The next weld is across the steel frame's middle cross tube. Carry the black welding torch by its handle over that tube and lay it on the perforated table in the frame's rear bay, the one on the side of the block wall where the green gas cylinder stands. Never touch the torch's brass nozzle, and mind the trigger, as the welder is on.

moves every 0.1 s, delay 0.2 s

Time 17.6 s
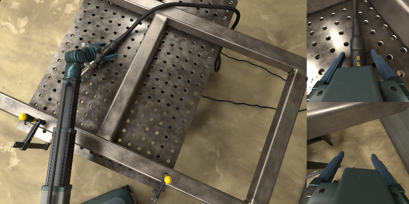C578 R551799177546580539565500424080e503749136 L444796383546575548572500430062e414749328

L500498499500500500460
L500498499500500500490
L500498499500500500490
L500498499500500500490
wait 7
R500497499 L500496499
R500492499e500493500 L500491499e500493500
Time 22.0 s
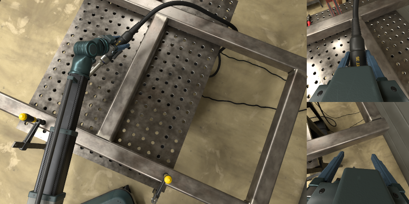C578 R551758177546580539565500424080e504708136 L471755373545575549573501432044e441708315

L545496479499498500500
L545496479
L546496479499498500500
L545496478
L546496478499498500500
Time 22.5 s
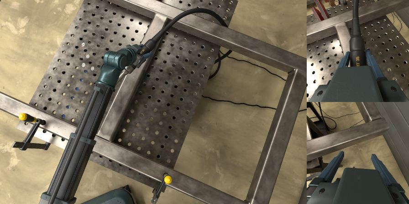C578 R551758177546580539565500424080e504708136 L496756363543575550575501434044e463708306

L546495478
L545495479499499499500
L542495480499499499500
L536495482499499499500
L530495484499499500500
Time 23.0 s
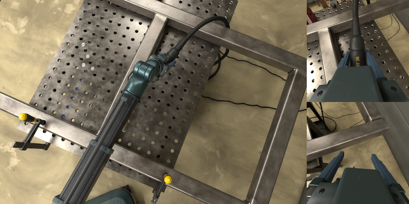C578 R551758177546580539565500424080e504708136 L523756352541576551577501437044e485708298

L519494489
L512493492
L505493494500501499500
hold
hold
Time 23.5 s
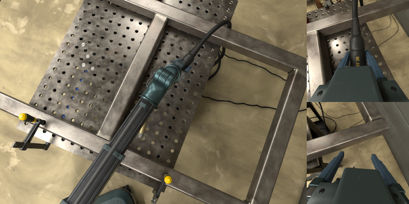C578 R551758177546580539565500424080e503708136 L534756348540576551578501438044e495708295

hold
hold
R499501498e500504500 L498495497e499504502
R499506498e500509500 L498500497e497509499
R499513498e500516500 L498508497e497516498
R499521498e501521501 L499515497e498521500
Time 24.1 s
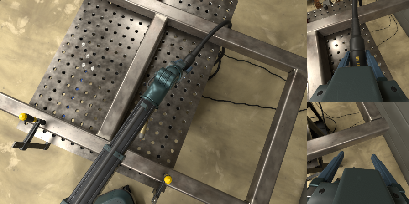C578 R551760177545580539565500424080e504709136 L534758348540576551578501438044e495709295

R499524498e503522502 L499520497e500522501
R499526498e503523503 L498522497e500523502
R499525498e503523502 L498521497e500523502
R499525498e502523502 L498521497e500523501
R499524498e501523501 L498520496e499523500
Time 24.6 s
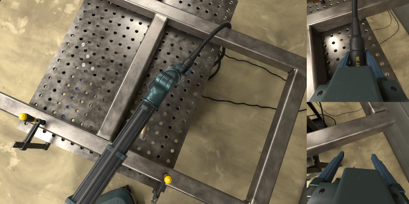C578 R551773177545581538565500424080e504721136 L534771348540577551578501438044e495721295

R499525498e501523502 L498522496e500523501
R499525498e502522502 L499522496e501522502
R499525498e502522502 L499523497e501522503
R500524498e501523501 L499523497e501523503
R500524498e501523501 L498523497e500523503
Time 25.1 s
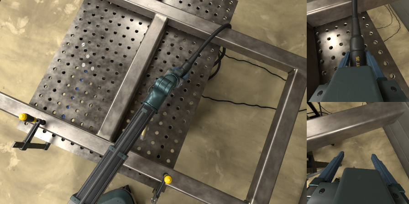C578 R551784177545581538565500424080e504733136 L534781348540576551578500438044e495733294

R499525498e501523501 L498524497e501523503
R499523498e500523501 L498523497e500523502
R499518499e498523499 L497518496e499523499
R499511499e498515499 L498508497e498515497
Re499506500 Le499506498
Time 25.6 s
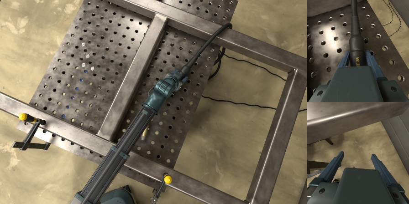C578 R551797177546580539565500424080e504745136 L534795348540576550578500437044e496745295

hold
hold
hold
hold
L498500497499500501536
hold
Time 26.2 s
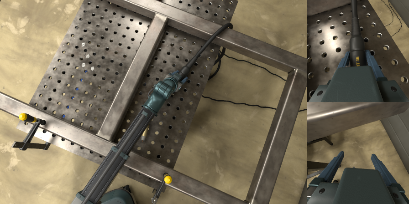C578 R551797177546580539565500424080e504747136 L534794348541575551578500438044e495747295

hold
hold
hold
hold
hold
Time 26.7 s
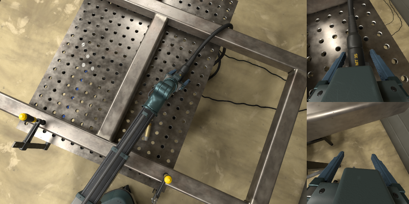C578 R551797177546580539565500424080e504747136 L534795348540576551578500438080e495747295

hold
hold
hold
hold
hold
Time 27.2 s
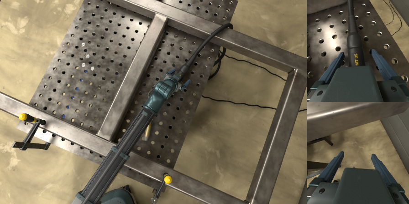C578 R551797177546580539565500424080e504747136 L534795348540576551578500438080e495747295

R499496499 L500495499
R499489499e500491500 L500489499e500491500
R500481499e500483500 L499480499e500483500
R500475498e499478499 L499473499e498478499
R499470498e498477498 L499468499e497477497
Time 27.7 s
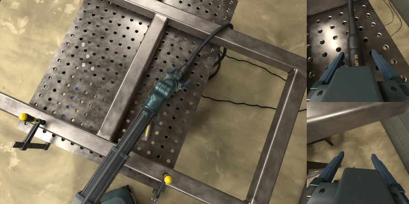C578 R551792177546580539565500424080e503743136 L534790348540576551578500438080e495743295

R499469499e497477497 L499468499e497477497
R499470499e498477499 L499470499e498477498
R500472499e500477500 L500471499e500477500
R500472499e500477500 L500471499e500477499
R500472499e500477500 L500471498e500477499
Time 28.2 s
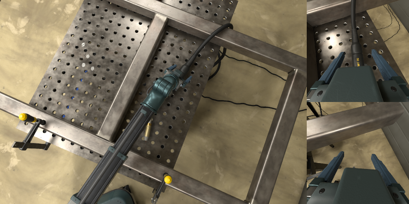C578 R551780177547579540565500424080e503731135 L534778348541575552578500438080e495731294

R499472499e500477500 L499471498e500477500
R499476499e501477501 L499475499e501477502
R499482499e503481503 L499481499e502481504
hold
hold
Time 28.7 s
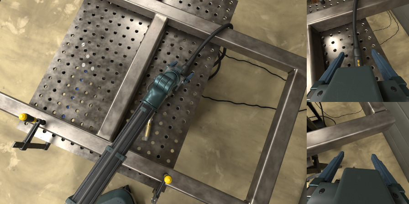C578 R551768177546580539565500424080e503719136 L534766348540576551578500438080e495719295

L500499499
hold
hold
hold
hold
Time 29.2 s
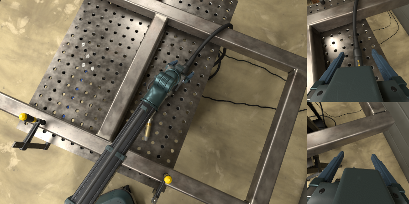C578 R551768177546580539565500424080e504718136 L534766348540576551578500438080e495718295

hold
hold
hold
hold
hold
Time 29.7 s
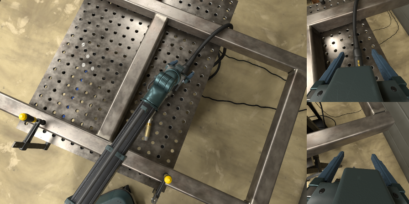C578 R551768177546580539565500424080e504718136 L534766348540576551578500438080e495718295

done
